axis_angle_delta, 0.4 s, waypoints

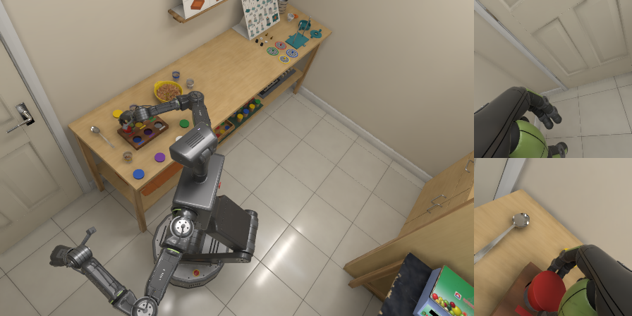R 499 -365 66, 4 -2 -100, 91 -42 5, 50, tips 13 14 124, 24 80 125, 6 79 125, -10 43 56, -22 42 51. L 446 390 164, -1 0 -100, -100 9 1, 26, tips 15 -26 125, 24 -67 126, 6 -67 126, -10 -40 66, -21 -39 60. Base. Camera -46 639 1551, -5 -55 -83, -97 -18 18

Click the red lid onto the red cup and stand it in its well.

right position: 0.0 0.0 0.1; gripper: 6.9; thumb: 0.0 -1.3 0.0; index: 0.0 1.2 0.0; middle: 0.0 1.2 0.0; ring: 0.0 -0.1 0.2; little: 0.1 -0.1 0.1
left position: 0.0 0.0 0.0; gripper: 2.6; thumb: 0.0 0.0 0.0; index: 0.0 -0.1 0.0; middle: 0.0 -0.1 0.0; ring: 0.0 0.0 0.0; little: 0.0 0.0 0.0
base: 0.0 0.0 0.0
